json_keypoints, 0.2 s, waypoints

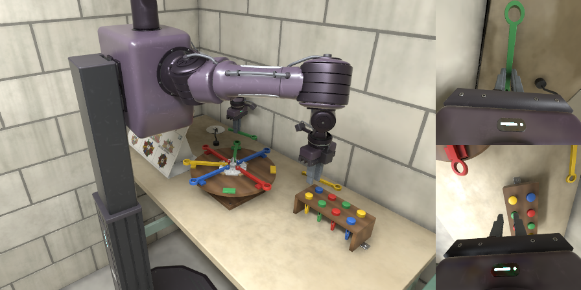R 422 -341 170, 0 0 -100, 100 0 0, 22. L 576 270 57, 0 0 -100, -96 -29 0, 11. Base. Camera -287 -877 743, 48 74 -47, 83 -55 -1
{"right": {"points": [422.0, -340.7, 290.3, 401.0, -340.8, 170.3, 442.8, -340.8, 170.3]}, "left": {"points": [575.7, 269.9, 176.5, 561.3, 265.7, 56.5, 590.8, 274.7, 56.6]}, "base": [0.0, 0.0, 0.000]}

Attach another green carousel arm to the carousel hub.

{"right": {"points": [421.4, -340.6, 290.7, 400.4, -340.7, 170.7, 442.2, -340.7, 170.7]}, "left": {"points": [552.7, 240.9, 221.0, 543.2, 239.1, 101.0, 562.8, 243.3, 101.1]}}
